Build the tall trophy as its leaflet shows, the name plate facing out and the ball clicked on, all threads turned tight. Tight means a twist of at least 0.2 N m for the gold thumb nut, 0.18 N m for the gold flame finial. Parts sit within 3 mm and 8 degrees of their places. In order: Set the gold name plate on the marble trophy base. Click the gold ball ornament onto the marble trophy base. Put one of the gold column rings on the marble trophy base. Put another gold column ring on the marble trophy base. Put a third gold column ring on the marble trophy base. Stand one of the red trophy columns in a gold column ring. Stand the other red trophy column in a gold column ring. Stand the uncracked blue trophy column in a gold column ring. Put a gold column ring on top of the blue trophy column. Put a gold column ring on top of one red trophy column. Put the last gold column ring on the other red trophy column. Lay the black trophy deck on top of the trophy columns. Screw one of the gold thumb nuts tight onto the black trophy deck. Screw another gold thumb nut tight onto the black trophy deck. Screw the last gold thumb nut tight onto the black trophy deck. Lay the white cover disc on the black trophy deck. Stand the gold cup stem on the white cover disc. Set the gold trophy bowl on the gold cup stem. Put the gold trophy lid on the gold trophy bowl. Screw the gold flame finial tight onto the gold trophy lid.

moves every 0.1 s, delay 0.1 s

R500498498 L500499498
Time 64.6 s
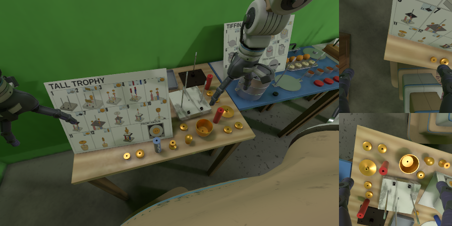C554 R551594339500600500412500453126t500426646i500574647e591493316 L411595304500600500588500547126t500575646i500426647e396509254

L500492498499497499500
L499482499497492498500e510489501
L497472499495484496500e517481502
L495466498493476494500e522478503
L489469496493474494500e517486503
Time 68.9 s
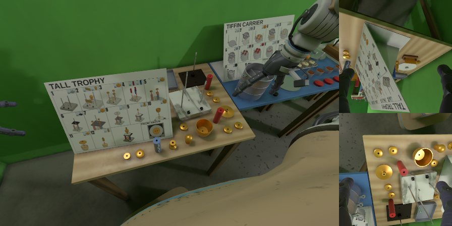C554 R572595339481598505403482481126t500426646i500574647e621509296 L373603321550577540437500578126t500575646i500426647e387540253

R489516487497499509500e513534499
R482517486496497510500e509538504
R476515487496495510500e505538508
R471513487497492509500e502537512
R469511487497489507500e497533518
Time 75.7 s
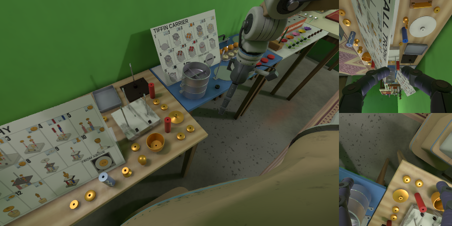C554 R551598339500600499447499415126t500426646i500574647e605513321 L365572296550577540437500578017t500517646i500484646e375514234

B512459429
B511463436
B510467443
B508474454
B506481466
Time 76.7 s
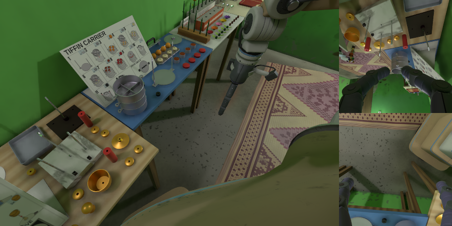C554 R551597339500600500447500415126t500426646i500574647e600513323 L364572296550577540437500578017t500517646i500484646e373515228

hold
hold
hold
hold
L494497492
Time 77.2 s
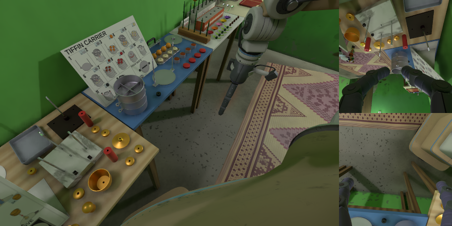C554 R551597339500600500447499415126t500426646i500574647e600513323 L364572296550577540437500578017t500517646i500484646e373515229

L486497486500498501500
L480505484498491502500e493502485
L476515484496483503500
L472525484495475504500
L469531484493471505500
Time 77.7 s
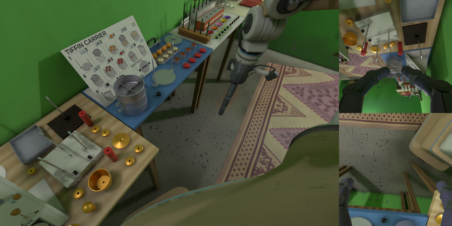C554 R551597339500600499447499415126t500426646i500574647e600513323 L356575291543579544428500569017t500517646i500484646e370516222

L468532485493469505500
L468532486492469505500
L470533485492469504500
L472534483492470502500
L474534480492470501500
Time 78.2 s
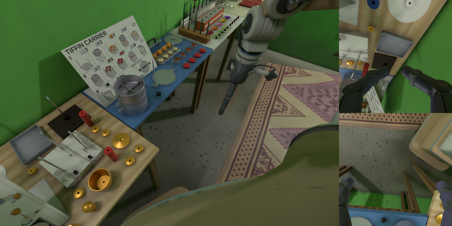C554 R551597339500600500447499415126t500426646i500574647e600513323 L336595282507588546401500515017t500517646i500483646e364529206

L477535477491470500500
L480535474491469499500
L484535471492469499500
L487535468492469498500
L489535466492469497500e500512505
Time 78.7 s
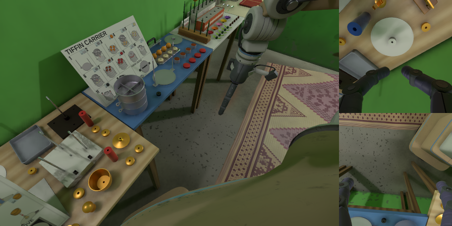C554 R551597339500600500447500415126t500426646i500574647e600513323 L325615269488595530408501460017t500517646i500483646e364536205

L490533466493470495500e501511509
L491532467494471495500
L492529470494473495500
L493524474495477495500
L495518480497483496500
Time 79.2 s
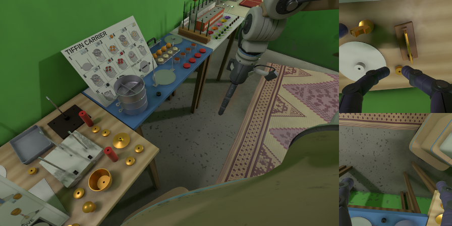C554 R551597339500600500447500415126t500426646i500574647e600513323 L319633252486598511441500419017t500517646i500483646e365544210

L498511487498489498500
L500504493
hold
hold
L501498500
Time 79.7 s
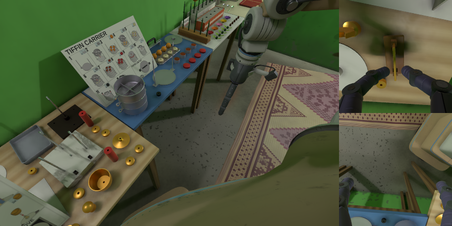C554 R551597339500600500447500415126t500426646i500574647e600513323 L317638247488599506453500412017t500517646i500483646e366546212

hold
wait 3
L502498500
hold
L501497500
hold
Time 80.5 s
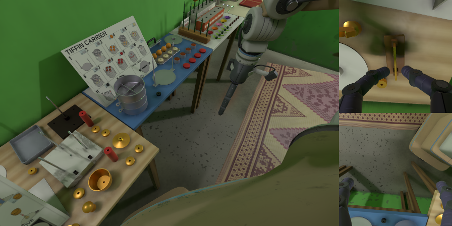C554 R551597339500600500447500415126t500426646i500574647e600513323 L317638247488599506453500412017t500517646i500483646e366546213

hold
hold
L502509499
L502519499
L501517500
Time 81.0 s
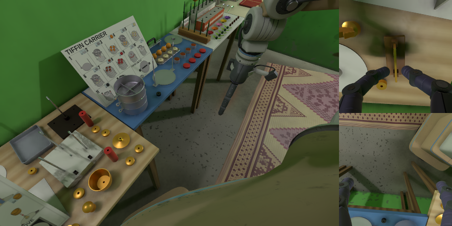C554 R551597339500600500447500415126t500426646i500574647e600513323 L317640247488599506452500412017t500517646i500483646e366547214

L501509500
L501503499
hold
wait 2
Lt500495500i500505500
hold
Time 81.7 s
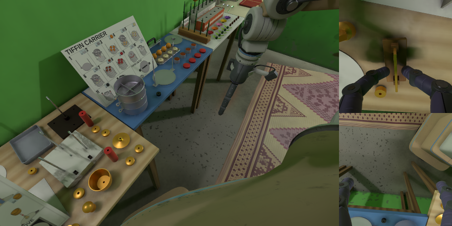C554 R551597339500600500447500415126t500426646i500574647e600513323 L317645247488599506453500412017t500517646i500484646e367551216

Lt500495500
Lt500495500i500505500
Lt500495500i500505500
Lt500495500i500505500
Lt500495500i500505500
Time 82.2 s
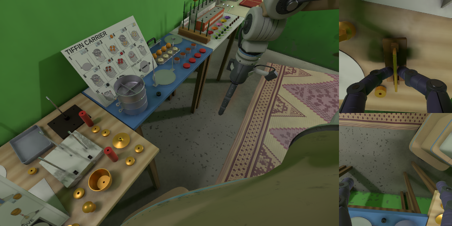C554 R551597339500600500447500415126t500426646i500574647e600513323 L317645247488599506453500412003t500510646i500490647e367551216

Lt500495497i500508496
Lt500485492i500522488
L501499499t500477485i500534477
L501493499t500476485i500535476
L502483499t500476485i500535476
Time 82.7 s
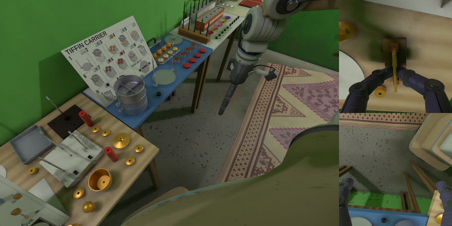C554 R551597339500600500447500415126t500426646i500574647e600513323 L317644247488599506452500412000t500507645i500493646e367550216

L504474501501502500500
L506469506501506500500
L513469516500510500500
L521472529499514500500
L527475538500516500500
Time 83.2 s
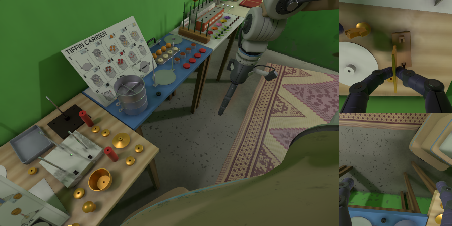C554 R551597339500600500447500415126t500426646i500574647e600513323 L322630255488599508441500419000t500506645i500493646e365542212

L529477541500516500500
L530479541500516499500
L531480543500517499500e507487532
L531480544500517500500
L532480542500516500500
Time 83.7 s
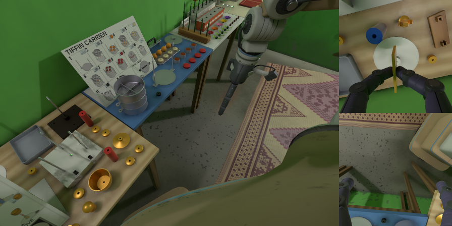C554 R551598339500600500447500415126t500426646i500574647e600513323 L337620277491599511419500441000t500506645i500493646e368535224

L535480540500516499500
L538480536500516500500e514484528
L541480530500517500500e513480522
L545480525500517500500e511483517
L548480518500516500500e509486512
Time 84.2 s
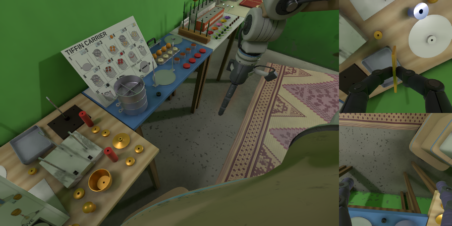C554 R551598339500600499447499415126t500426646i500574647e600513323 L358609296495599513405499468000t500506645i500493646e374527235

L550480512500516499500e508480507
L553481505500517499500
L552482499500516499500
L554485497500516499500e508483505
L554489496500517499500e510484508
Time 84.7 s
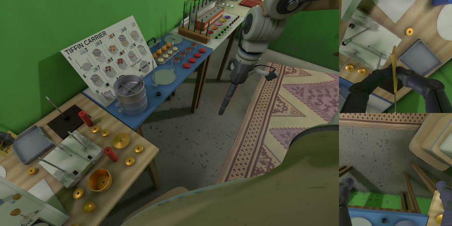C554 R551597339500600499447499415126t500426646i500574647e600513323 L386600299499599515400499497000t500506645i500493646e377517237

L554496495500517499500e510492511
L554505495500516499500
L548517496499516499500
L540529496500516499500
L530539497500516499500
